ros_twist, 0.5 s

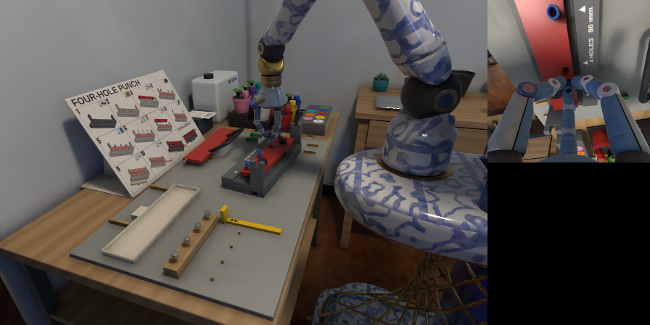R 442 -109 108, -1 0 -100, 70 -72 0, 8, tips 0 -12 146, 11 6 147, -10 5 146. Base. Camera 209 743 453, 32 -83 -45, -94 -34 -3

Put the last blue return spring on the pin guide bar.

twist: {linear: {x: -0.002, y: 0.014, z: -0.012}, angular: {x: 0.00, y: 0.00, z: -0.04}}
gripper: {position: 0.000}
thumb: {thumb_x: 0.000, thumb_y: 0.000, thumb_z: 0.000}
index: {index_x: 0.002, index_y: 0.000, index_z: 0.002}
middle: {middle_x: 0.000, middle_y: 0.000, middle_z: 0.000}
cmd_vel: {linear: {x: 0.000, y: 0.000}, angular: {z: 0.000}}
